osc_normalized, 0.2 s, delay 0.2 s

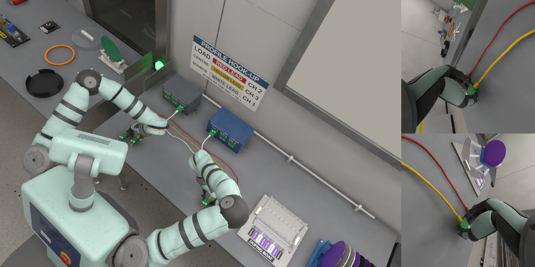R 464 -264 809, -29 1 -96, -1 -100 -1, 20, tips 13 23 104, 18 56 105, 3 56 105. L 472 156 809, -29 0 -96, -2 -100 1, 20, tips 13 -24 104, 17 -57 105, 3 -57 105. Base. Camera 93 -355 1900, 47 24 -85, 62 -77 12

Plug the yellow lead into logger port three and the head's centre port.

[0.000, 0.003, 0.107, 0.000, 0.000, 0.000, 0.87, 0.000, 0.000, 0.000, 0.000, 0.000, 0.000, 0.000, 0.000, 0.000, -0.002, 0.000, 0.102, 0.000, 0.000, 0.000, 0.87, 0.000, 0.000, 0.000, 0.000, 0.000, 0.000, 0.000, 0.000, 0.000, 0.000, 0.000, 0.000]
